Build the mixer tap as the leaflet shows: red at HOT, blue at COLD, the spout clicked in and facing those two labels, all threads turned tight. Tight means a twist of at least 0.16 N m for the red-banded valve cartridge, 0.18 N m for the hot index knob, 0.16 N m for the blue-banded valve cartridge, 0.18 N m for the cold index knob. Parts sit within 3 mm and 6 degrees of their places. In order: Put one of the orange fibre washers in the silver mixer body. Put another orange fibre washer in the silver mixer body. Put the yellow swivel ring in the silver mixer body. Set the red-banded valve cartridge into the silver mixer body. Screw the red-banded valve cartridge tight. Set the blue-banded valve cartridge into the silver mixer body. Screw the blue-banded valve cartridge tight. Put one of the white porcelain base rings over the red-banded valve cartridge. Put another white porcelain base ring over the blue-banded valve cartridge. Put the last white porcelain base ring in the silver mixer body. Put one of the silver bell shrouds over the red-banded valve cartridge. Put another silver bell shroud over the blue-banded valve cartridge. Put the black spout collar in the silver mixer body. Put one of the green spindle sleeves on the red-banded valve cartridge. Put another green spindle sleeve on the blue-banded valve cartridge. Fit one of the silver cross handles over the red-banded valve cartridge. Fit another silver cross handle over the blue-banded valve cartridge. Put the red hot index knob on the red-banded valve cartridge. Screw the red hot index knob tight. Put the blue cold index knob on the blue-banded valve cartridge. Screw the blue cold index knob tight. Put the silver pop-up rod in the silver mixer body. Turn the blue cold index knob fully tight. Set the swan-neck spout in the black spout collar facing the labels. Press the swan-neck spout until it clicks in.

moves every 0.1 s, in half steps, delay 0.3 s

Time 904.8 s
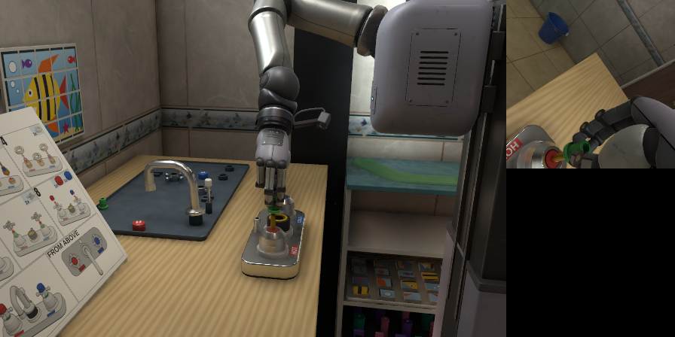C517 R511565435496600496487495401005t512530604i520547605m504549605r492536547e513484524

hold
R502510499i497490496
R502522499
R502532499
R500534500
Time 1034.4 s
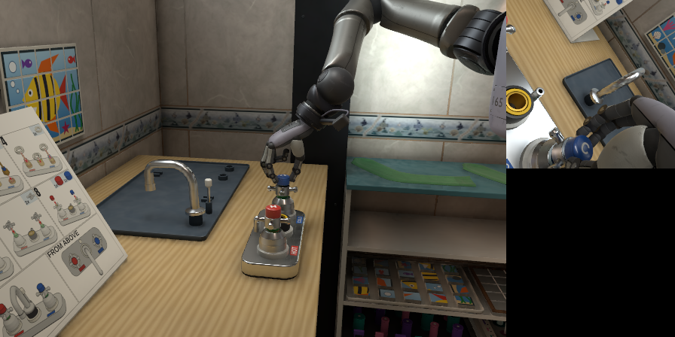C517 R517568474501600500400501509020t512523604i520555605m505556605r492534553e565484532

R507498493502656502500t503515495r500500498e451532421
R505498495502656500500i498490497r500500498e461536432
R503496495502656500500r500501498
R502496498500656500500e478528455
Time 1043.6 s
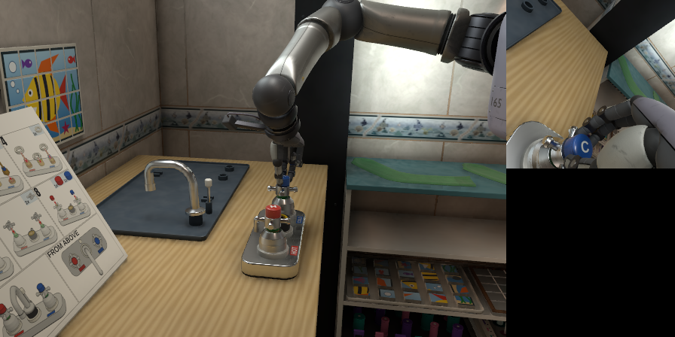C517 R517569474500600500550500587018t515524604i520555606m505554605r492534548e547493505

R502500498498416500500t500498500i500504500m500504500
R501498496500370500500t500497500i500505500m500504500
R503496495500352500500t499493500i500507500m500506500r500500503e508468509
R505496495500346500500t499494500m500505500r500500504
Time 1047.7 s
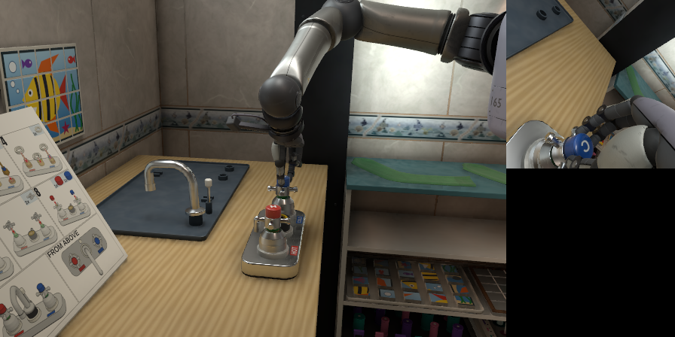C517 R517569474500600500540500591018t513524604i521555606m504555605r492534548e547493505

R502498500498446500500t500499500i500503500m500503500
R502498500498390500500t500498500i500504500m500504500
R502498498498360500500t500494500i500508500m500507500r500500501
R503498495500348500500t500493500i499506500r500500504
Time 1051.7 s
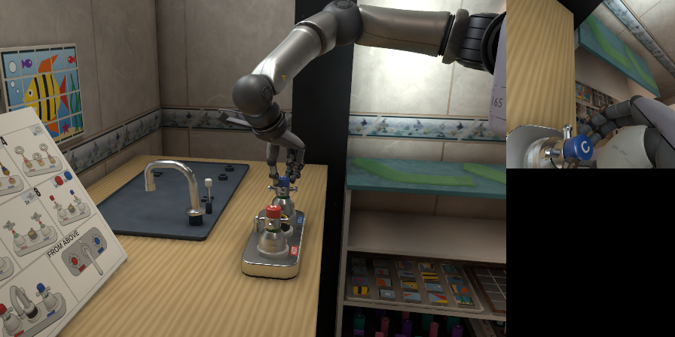C517 R517569474500600500567500574025t514521604i520559605m505558605r492534550e547494504

R507498495500344500500m501501500r500500503
R507498495500344500500
R508498497500344500500
R506496497502344500500
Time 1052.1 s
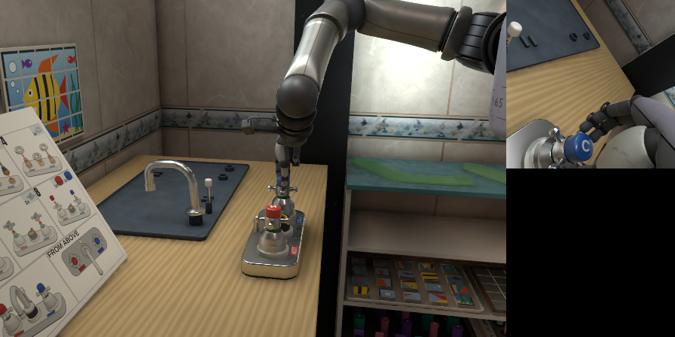C517 R517569474500600500490500600035t513516604i520564605m505563605r492534553e549488507

R502494498500344500500
R500494498500344500500t500502500i500499500e584498603
R496498501500344500500t500509499i499496500m500497500r500500499
R496502503500370502500t500503500i500499500m500499500r500500501
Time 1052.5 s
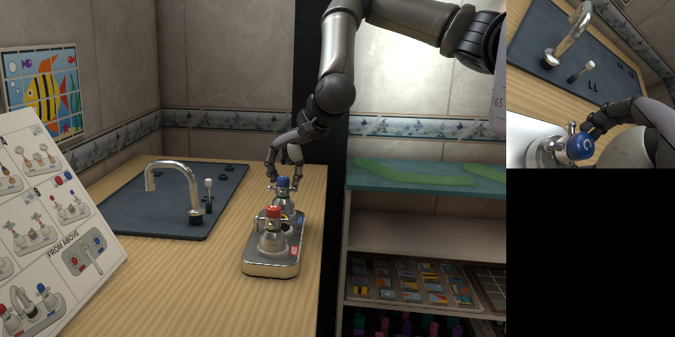C517 R518569473500600500419501558036t513515604i520564605m506564605r492534555e556482519

R496502503499414504500t500509498i499495499m499495499r500500499
Rt499497500i501500500m500499500r500500501
Ri500500501
R500498498t499495501i500502501m500501501
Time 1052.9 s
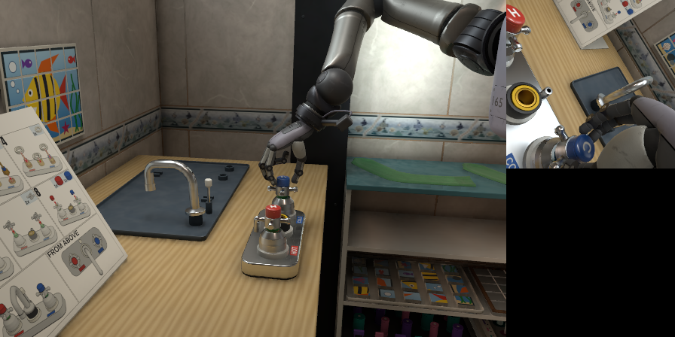C517 R517569474501600500402502480029t513520604i520561605m506562605r492534555e568481533

hold
Rt500503500i500495499m500496500
Rt500505500i500494500m500495500
R502500498502500500500t500505500i500494500m500495500
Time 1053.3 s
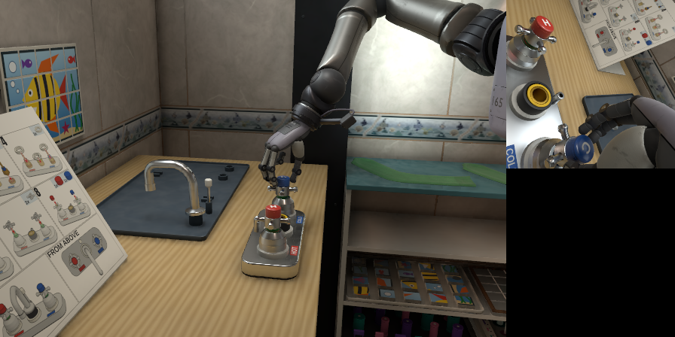C517 R517569474500600500408500462031t512518604i520561606m505561605r492534556e570481535

Rt500504500i500496500m500495500
R502498498502508500500t501500500i500498500m500499500
R502498498500544500500t501507498i499495498m500497498r500500499
R504496497500586500500t501515495i499492497m500494497r500500497
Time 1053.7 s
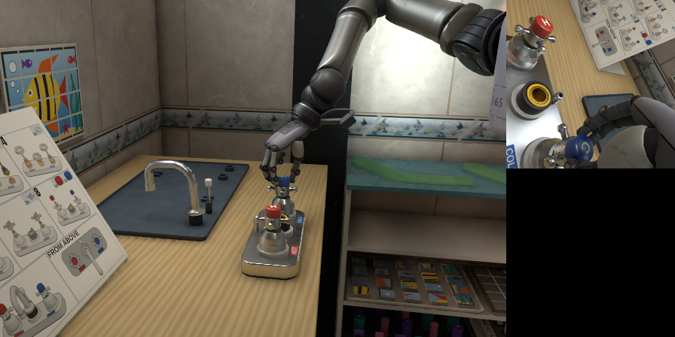C517 R517569474500600500407500462022t512521604i520556606m505557605r492534556e570480535

R505496495500620500500t502519494i499490497m500491497
R505496495500636502500e430508427
R507496495500642502500i498489497m499491497r500500498
R509496494500644502500r500500498
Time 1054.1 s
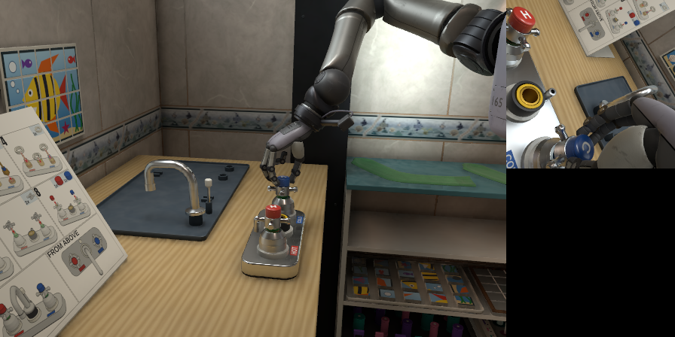C517 R517569474501600500401501487019t512524604i520555605m505556605r492534554e569481534

R509496492500644502500m499490496r500500498
R509498492502644500500r500500498
R507498493502644500500
R507496495500644500500r500500498
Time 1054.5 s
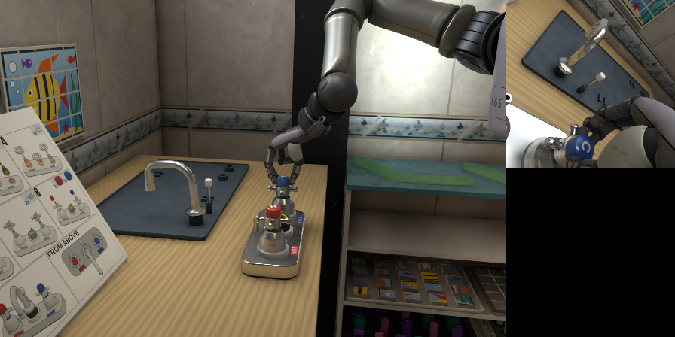C517 R517569474500600500420500559018t512525604i520555605m505556605r492534551e558483522

R505496495500644500500e471542452
R503496495500644500500
R502496498500644498500i498488496r500501499
R502496498500636498500t501512496i498491497m500494497
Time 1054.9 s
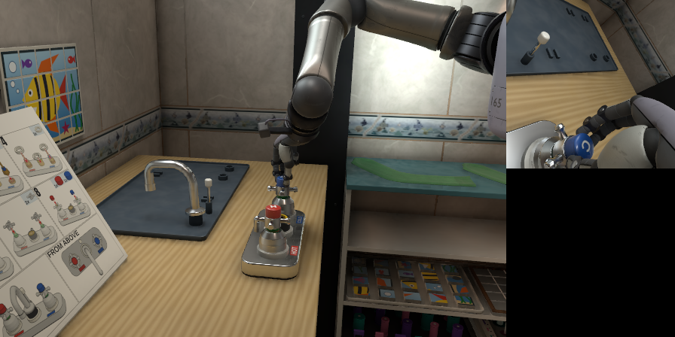C517 R517569474500600500485500599018t513525604i521556606m505555605r492534549e550486509

R502498500500600500500t500504499i499497499m500498499r500500499
R502498500500550500500t500499500i500501500m500501500r500499501
R502498500498476500500t500499500i500503500m500503500r500499501
R504498497498412500500t500498500i500504500m500504500
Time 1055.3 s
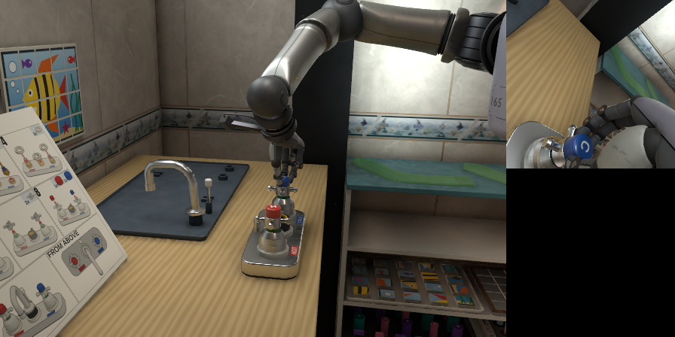C517 R517569474500600501557499582019t513524604i520555605m505554605r492535548e547493504

R502498498498368500500t500497500i500505500m500505500
R504498497500346500500t499493500i500506500m500506500r500500503
R507496493500340500500t499495500r500500504
R512496490500338500500t500499500i499500500m500500501r500500505e530464552
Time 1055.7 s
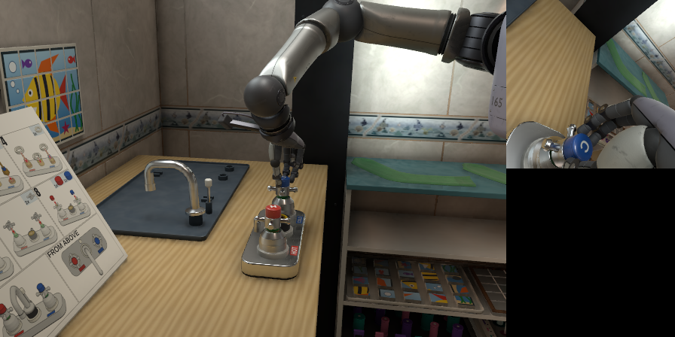C517 R517569474500600500547500588025t513521604i520559605m505558605r492534549e547493504

R507498495500338500500
R498500502500346500500r500500502
R495500505500386500500r500500501
Rr500500501
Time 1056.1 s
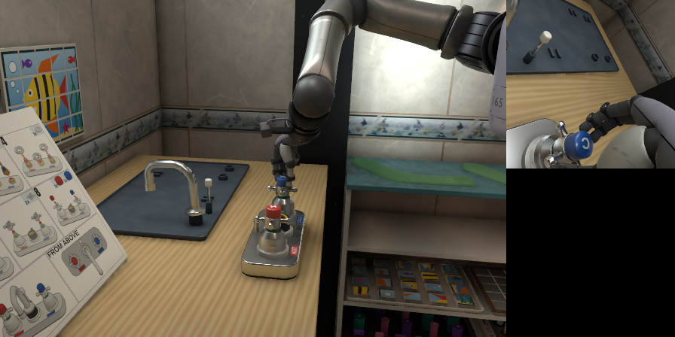C517 R518569473500600500463500593033t513517604i520563605m505562605r492534553e550486509

hold
hold
hold
hold
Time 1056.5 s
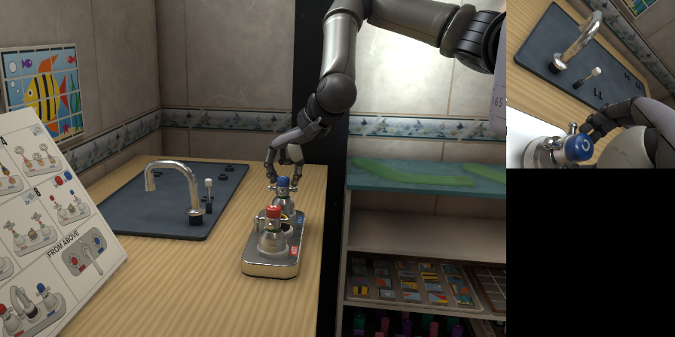C517 R517569474500600500417500556031t513517604i520562605m505561606r492534555e556483520

Rt500507501i500495500m501494500
R500498498t500509501
Rt500504500i500494500m500494500
R499498496500506500500i500494500m500499500
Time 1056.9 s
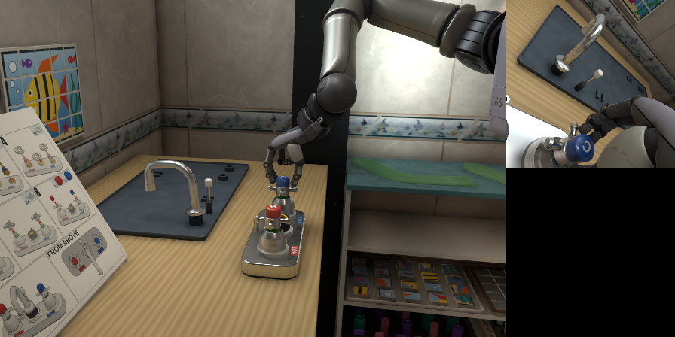C517 R517569474500600500417500555031t513518604i520561605m505560606r492534555e557483520

R501500496500534500500t500510497i500496499m500495498
R503500495500566500500t502527490i499490496m499487494r500500498
R505502495502584500500t505539480i498483493m499481490
R503502495502584502500t507540478i497481492m499479489r500500497e469522451
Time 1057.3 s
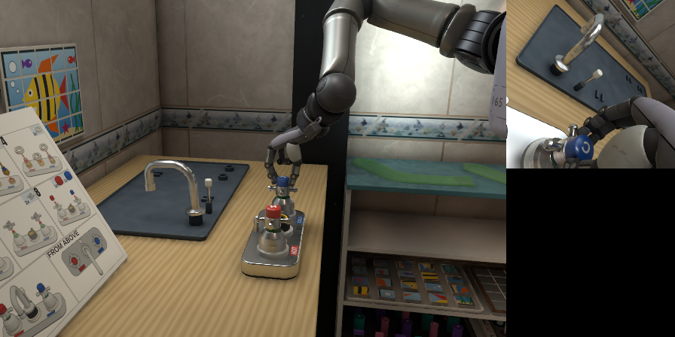C517 R517569474500600500417500556022t513522605i520555606m505556606r492534555e557483520

R504502497502578500500
R504502499500574500500t510537480r500500498
R504500501500574500500t509534482i497483493m503481491r500500498
R504500499500572500500t508532484i497484494m504483492r500500498
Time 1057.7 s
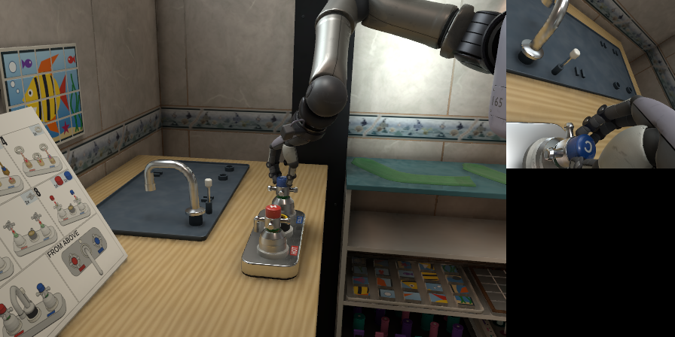C517 R517569473500600500447500585016t509527604i521554605m503556605r492534553e552484513

R502500500500572500500t507530486i498485495m502485493r500500498
R500502498500572500500t507528488i497486495m498485493r500500498
R502502498500574500500t508525490i497488496m498486494r500501498
R504502499500574500500t509523491i497489496
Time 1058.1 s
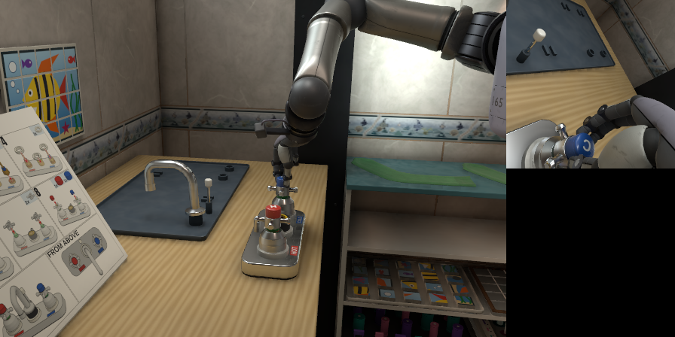C517 R517569474500600500484500599017t510526604i521555605m506556605r492534550e549488508

R504500499500574500500t509522492m500487495r500501499
R504500499500572500500t510522492r500501499
R504500499500572500500t510524490m500486494
R504500497500574500500t511526490i497488496r500501499
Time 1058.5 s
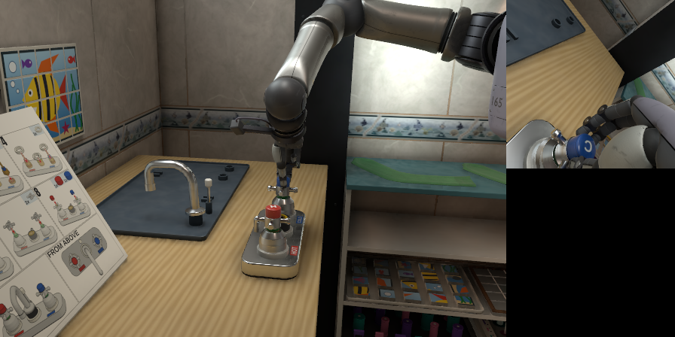C517 R517569474500600500524500597017t509526604i521555605m504556605r492535548e547490505

R504500497500574500500t511527489m500485494
R504500497500572500500t509522492i497490497m500488495
R506498497500556500500t504507498i499497499m500496498
R506496497500538500500t501499500i500501500m499500500
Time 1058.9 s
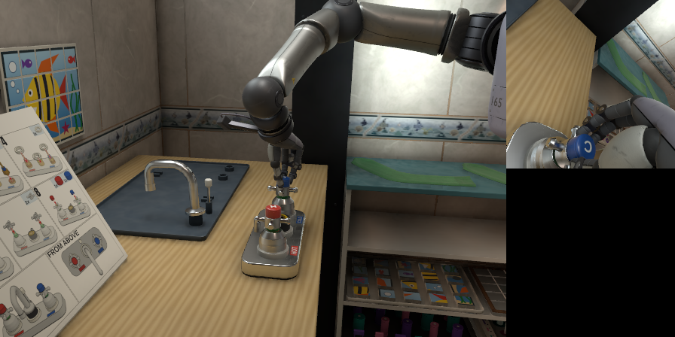C517 R516569474500600500559500581017t509526604i521554605m505556605r492536547e547493504

Rt502497500i500502500m499502500
Rt502496500i500502500m499504500
R500498500500504500500t502496500i500503500m500505500
Rt503491500i499507500m500505500r500499504
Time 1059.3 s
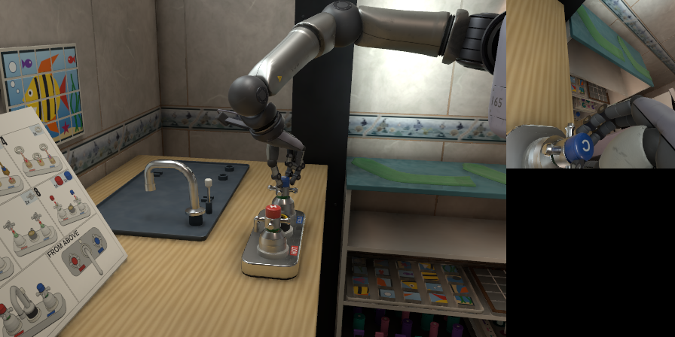C517 R517569474501600500580499560019t507524604i521556605m505556605r492536547e546495504

Rt503494501i499505500r500498505
Rt503496501r500498506
Rr500499505
hold
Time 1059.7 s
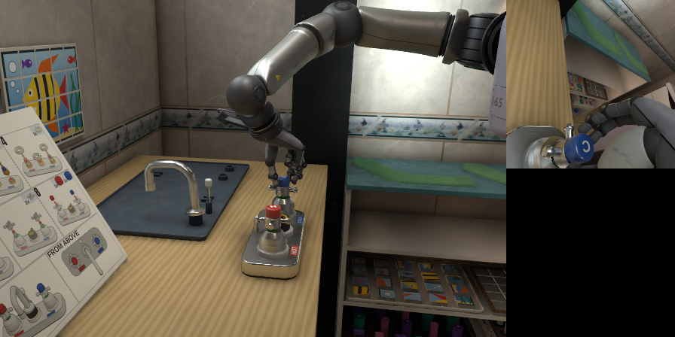C517 R517569474501600500581499558032t510517604i521562605m505562605r492535549e546496504

Rr500500502
hold
R502484498t501501500
R502460498
R494446503500492502500t500506500i500496500m501495500
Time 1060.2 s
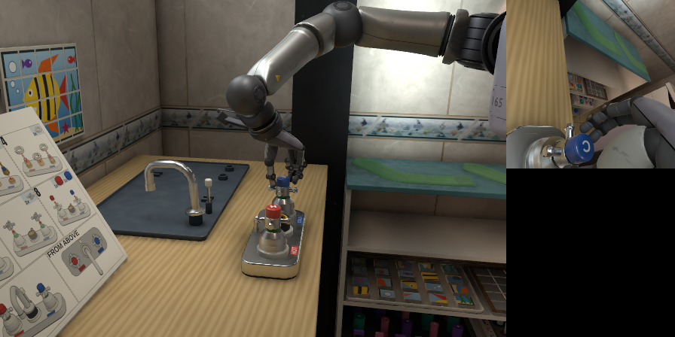C517 R517569474501600500581499558035t512515605i520563605m505563605r492534555e546496504

R481454509500478502500
R466472514500462500500t500505500i500496500m500495500e501470482
R455486518500454500500t500504499i500499500m500498499e497476474
R451492519500450500500t501515496i499494499m499493498r500500499
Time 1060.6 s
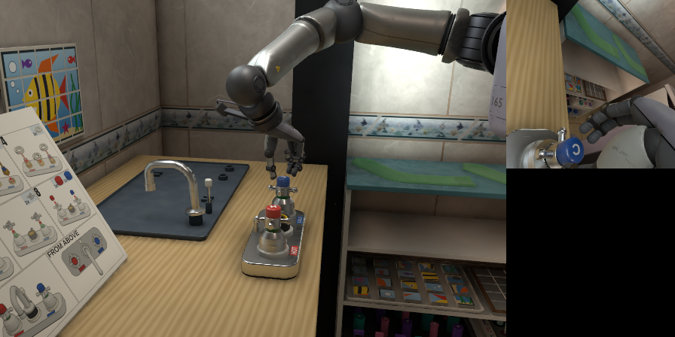C517 R516564474500600500580500560030t513518605i520561605m505560605r492534555e547493505

R449494521500450500500t500504499i500499500m500498499r500500501
R451496521500450500500t501510497i499495499m500495498r500500499
R451498521500450500500t500493502i500501501m500503501r500500501
R451498521500450502500
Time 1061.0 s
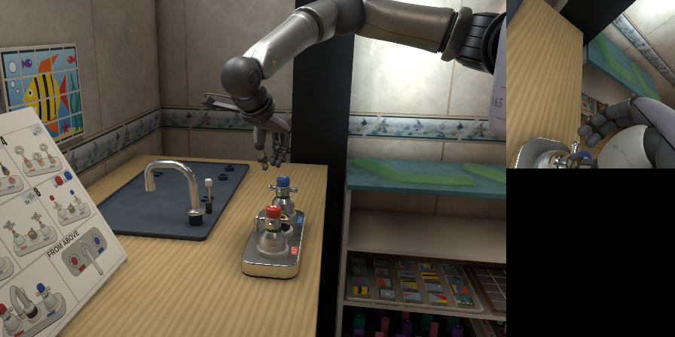C517 R509562477500600500564500577014t513529603i520556605m505554604r492534555e547490502

R451498519500450502500t499492502
R451498521502450502500
R451498521502450500500
R451498521500450500500t500499500
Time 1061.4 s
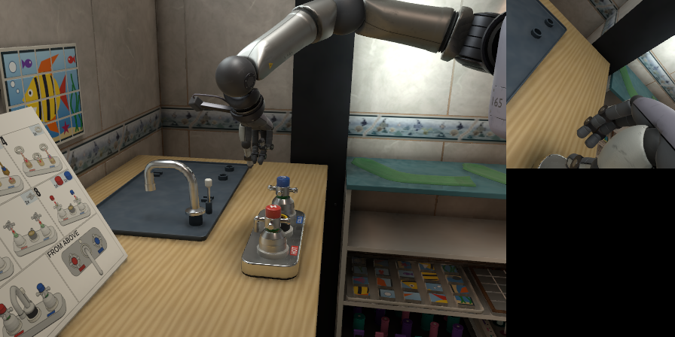C517 R501561481501600500541500591019t513525604i520556605m505556605r492534556e546489500

R451498521500450500500
R451500521500450502500
R451500521500450502500
R451502521500450502500
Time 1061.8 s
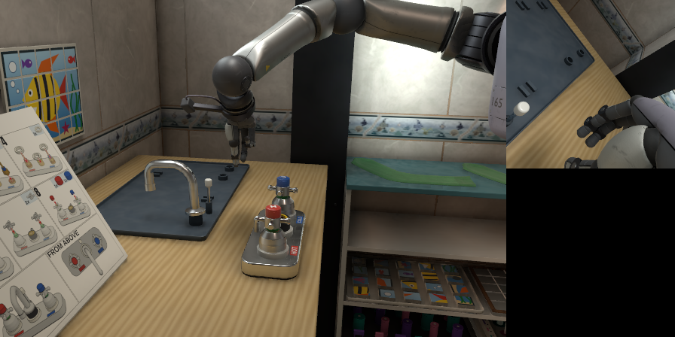C517 R493562484501600500514500599022t513522604i520557606m505557605r492534556e546489500

R453504519500450500500
R457508518500454500500
R462512517500458500500
R472518511500466502500
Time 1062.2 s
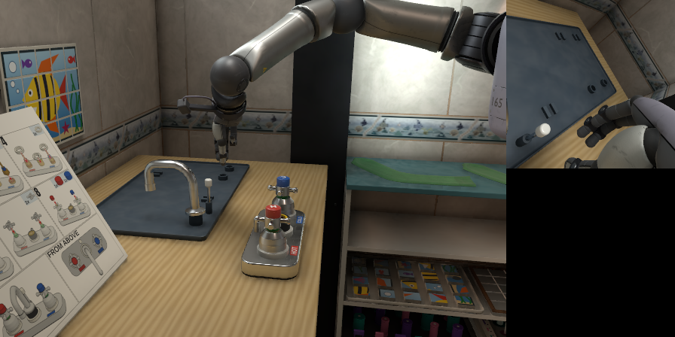C517 R485562488500600500487500599022t513522604i520557606m505557605r492534556e547489502

R483526507500478502500
R494528501500488502500
hold
R502508498
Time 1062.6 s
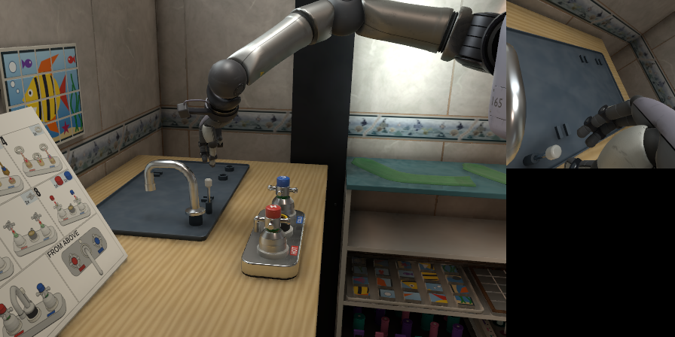C517 R479564490500600500465500594022t513522604i520557606m505557605r492534556e547490504

hold
hold
hold
hold
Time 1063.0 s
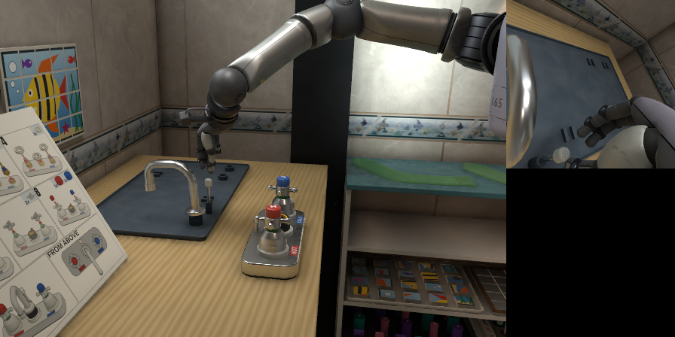C517 R478568491500600500462500593022t513522604i520557606m505557605r492534556e547492504

hold
hold
R504496497
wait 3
R502514498
R500530498
R500540498
R502538498
R502530498
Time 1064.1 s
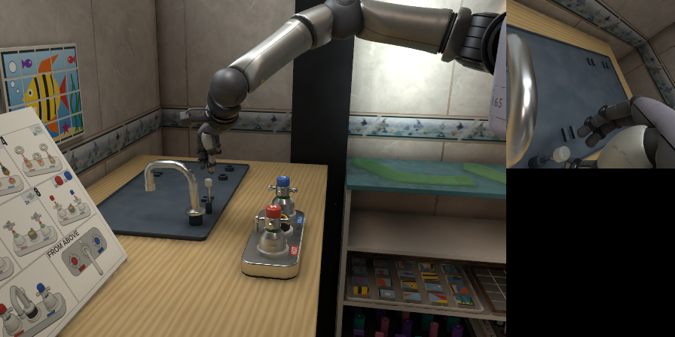C517 R478568491500600500462500593022t513522604i520557606m505557605r492534556e547492504

R504522499
R502514500
R502508500t500504500i500495500m500497500
Rt500505500i500494500m500496500
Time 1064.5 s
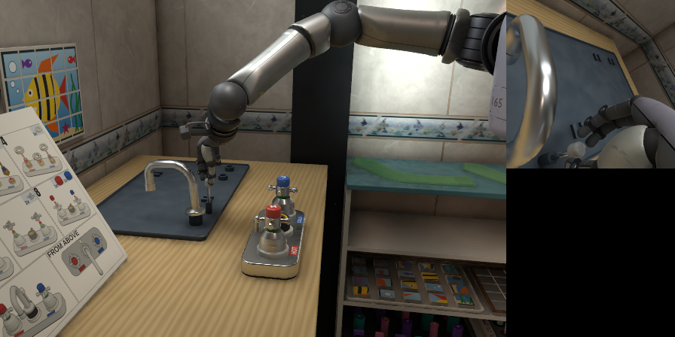C517 R478575491500600500462500593022t513522604i520557606m505557605r492534556e546495502

Ri500494500m500496500
Rt500504500i500494500m500496500
Rt500504500i500494500m500496500
Rt500502500m500496500
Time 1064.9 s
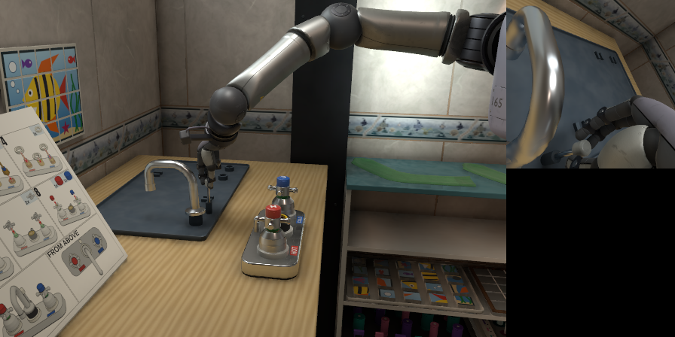C517 R478576491500600500462500593015t513526604i520552606m505554605r492534556e546496502

Rt500499500i500499499m500496500
Rt500504499i499496499m500499500
Rt501510497i499494498m500499499r500500498
Rt501512496m500498498
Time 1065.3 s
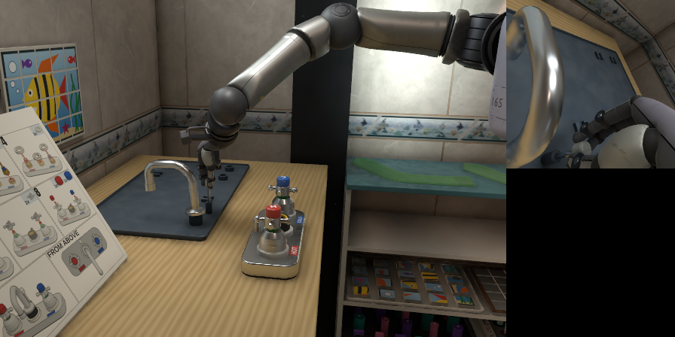C517 R478576491500600500462500593010t512527605i520548606m505550605r492534556e546496502

Rm500497498r500500497
R502484498t502510497i499494498m500496498
R502458498r500500498
R504424497r500500498
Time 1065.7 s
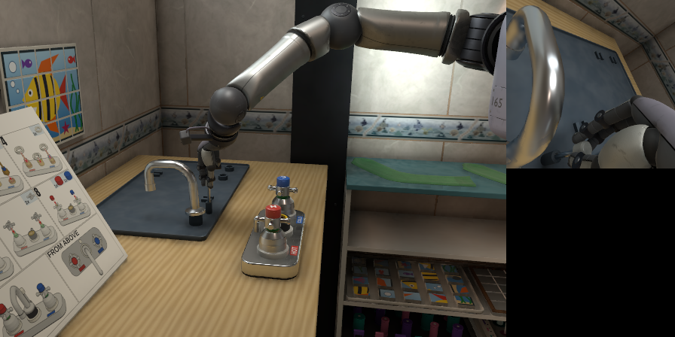C517 R478576491500600500462500593007t512529604i520547606m505550605r492534554e546496502

R507392495500502500500
R522390474500508500500i498494498r500500498
R544410441500518500500
R565444411500526500500t502509498r500500498
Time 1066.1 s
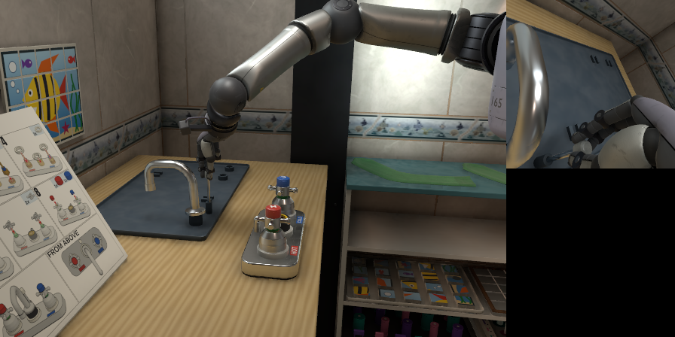C517 R478570491500600500462500593007t512529604i521547606m505550605r492534551e546494503

R580470392500530500500
R587486385500532498500t502511497i498493498m500495498r500501498
R588494382500532498500t502513496i498492497m500494498
R585500389502530498500
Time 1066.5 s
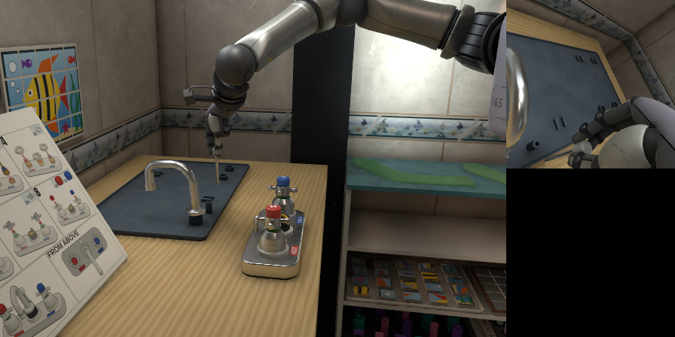C517 R485557482500600500471500596007t512529604i521547606m505550605r492534549e548485503

R577504399502528500500r500501499
R561512420500522500500m500494497
R541522448500514500500t502509497i498494498m500496498
R521524472r500501499
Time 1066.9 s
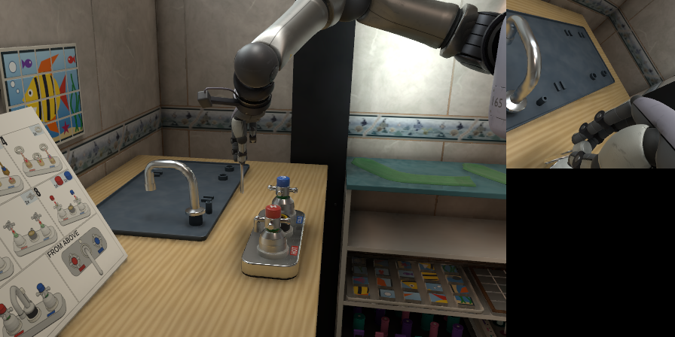C517 R498556464500600500488500599007t512529604i521546606m505550605r492535548e547483494

R510518488
hold
hold
R502500500
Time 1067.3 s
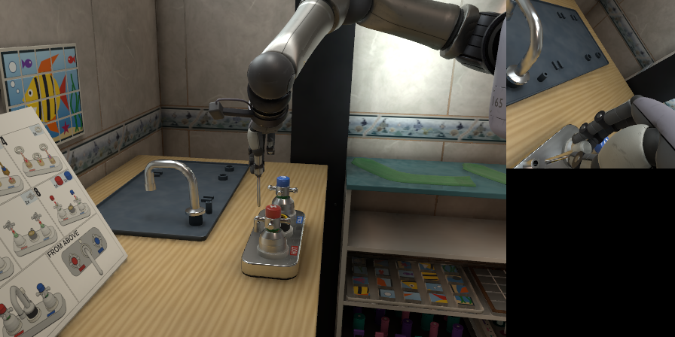C517 R504559456500600500496500600007t513529604i520547606m505550605r492536547e546484487

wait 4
R502498500
hold
hold
R498504500499502504500
R496510499499502506500
R498514498
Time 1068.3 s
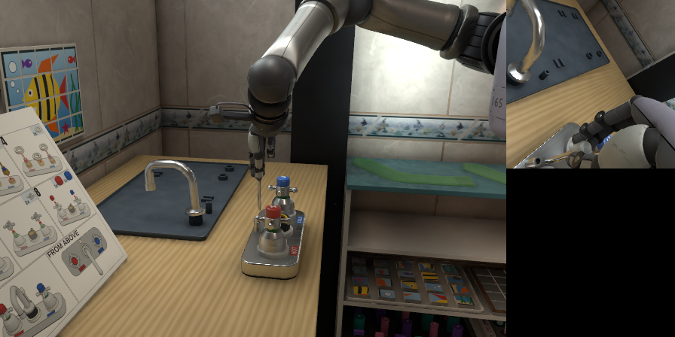C517 R504560456500600500496500600007t513529604i520547606m505550605r492536546e545485487

R500512498
hold
hold
hold
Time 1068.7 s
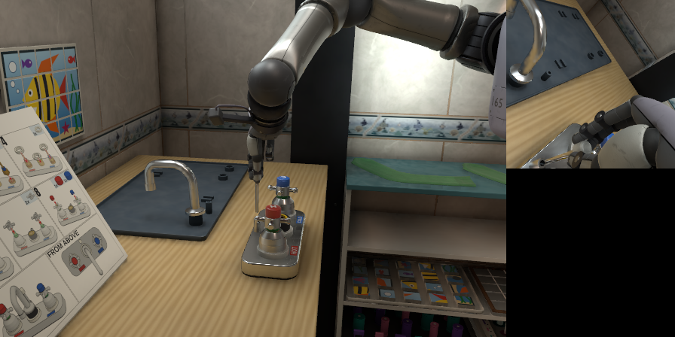C517 R503561456498600500496500600007t513529604i520547606m505550605r492536546e545486487

hold
R502502498
R502504498
R502506498
R502506500
R502508500
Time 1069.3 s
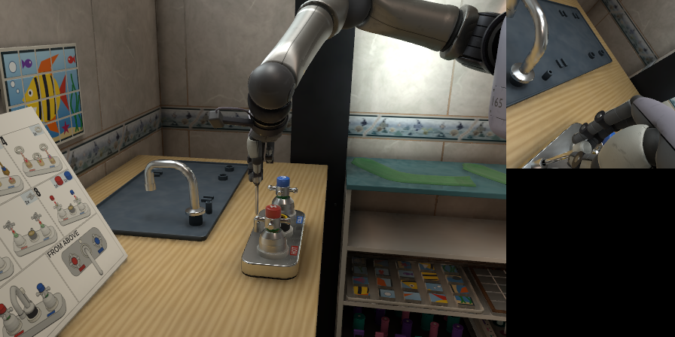C517 R503562456498600500496500600007t513529604i520547606m505550605r492536546e545486487

R502508500
R502506498
hold
hold
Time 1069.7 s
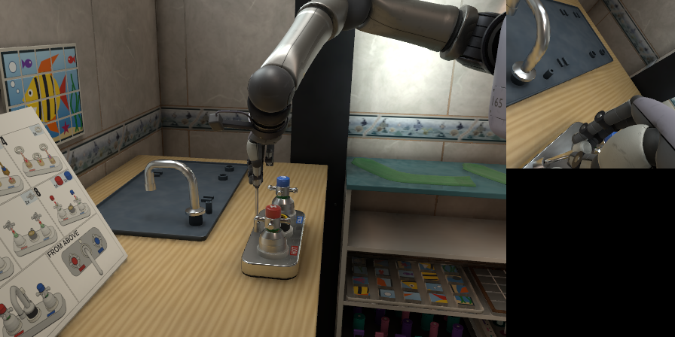C517 R503564456498600500496500600007t513529604i520547606m505550605r492536546e545487486

R502502500
hold
Rt503511497m499495498
Rt503513496i498493497
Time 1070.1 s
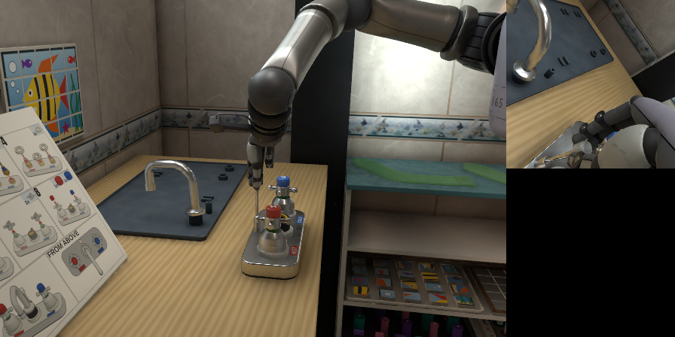C517 R503564455498600500496500600007t513529604i520547606m505550605r492536546e545488486

R502500502i498492497m500494498
R503502504
R503504504
R502506502m500494497
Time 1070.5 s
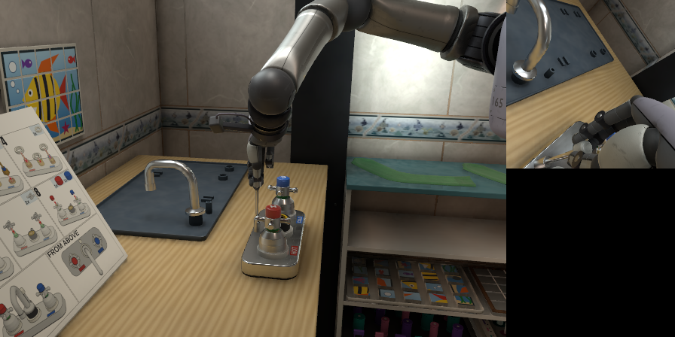C517 R503564456497600500496500600007t513529604i520547606m505549605r492536546e545488486

R502510500
R502512500
hold
hold
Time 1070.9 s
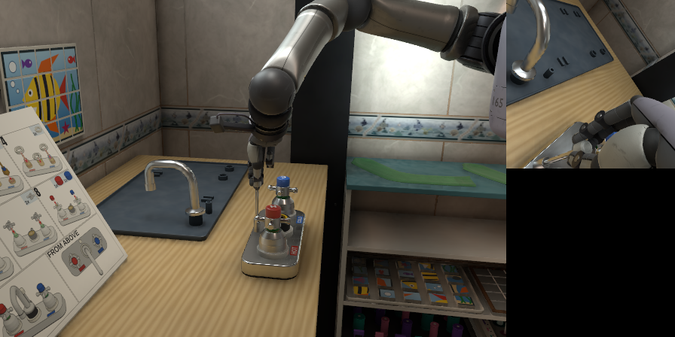C517 R504564456497600500496500600007t513529604i520547606m505549605r492536546e545487487

hold
R502504498
R502498498
R502494498
R502492500
hold
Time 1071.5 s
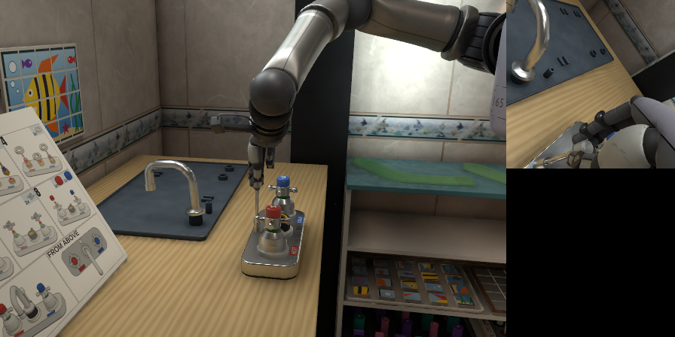C517 R504565456497600500496500600007t513529604i520546606m505549604r492536546e545488487

R502494500t501509497i499495498m499497499
hold
hold
hold
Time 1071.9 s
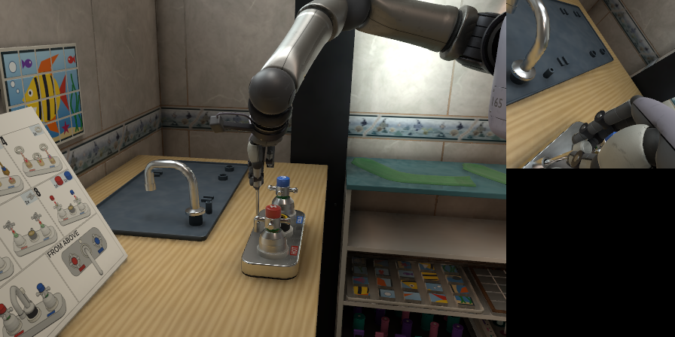C517 R504564456498600500496500600007t513529605i520547606m505549604r492536546e545487487

R502498498504500499500
R501498496508500501500
hold
hold
